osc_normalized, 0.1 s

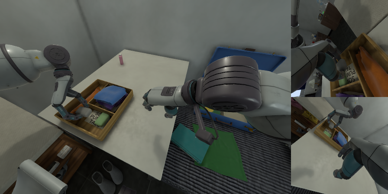R 465 63 161, 22 4 -97, 12 99 7, 55, tips 22 20 153, 29 96 155, 6 96 154. L 367 428 90, 6 -45 -89, 99 13 0, 40, tips 22 -26 153, 30 -86 155, 6 -87 154. Base. Head 22 49. Camera 237 29 499, 61 25 -75, 37 -93 0

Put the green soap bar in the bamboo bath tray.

[0.000, 0.000, 0.000, 0.000, 0.000, 0.000, 0.07, 0.000, 0.000, 0.000, 0.000, 0.000, 0.000, 0.000, 0.000, 0.000, 0.000, 0.000, -0.029, 0.000, 0.000, 0.000, 0.58, 0.000, 0.000, 0.000, 0.000, 0.000, 0.000, 0.000, 0.000, 0.000, 0.000, 0.000, 0.000, 0.000, 0.000]
